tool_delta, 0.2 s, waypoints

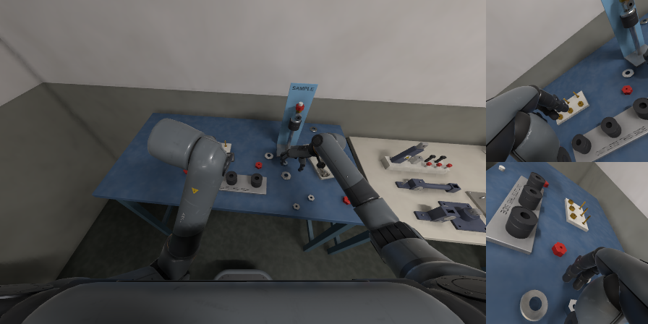R 235 627 470, -1 100 1, -86 -1 51, 69, tips 17 4 124, 27 89 125, 6 90 125, -13 40 67. L -98 394 302, 0 100 0, 0 0 -100, 96, tips 17 13 122, 29 -106 123, 6 -107 125, -18 -107 121. Base. Head 0 52. Camera 696, 0 79 62, 100 0 0

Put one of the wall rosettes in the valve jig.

R519504527500500500501t500500500i500499500m500499500r500500500 L500500500 E498500
